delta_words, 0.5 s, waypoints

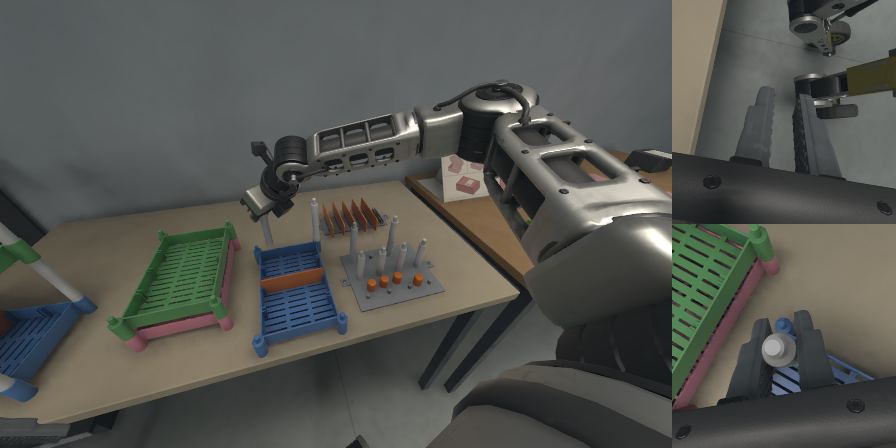R -179 300 433, -52 77 37, 57 0 82, 17. L -294 314 40, 55 82 15, 26 0 -97, 16. Base. Head -30 37. Camera 470, 0 61 80, 100 0 0

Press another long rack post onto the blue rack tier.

R left 41 down 12 away 13 close 17 L right 0 tipaway 0 B500500500
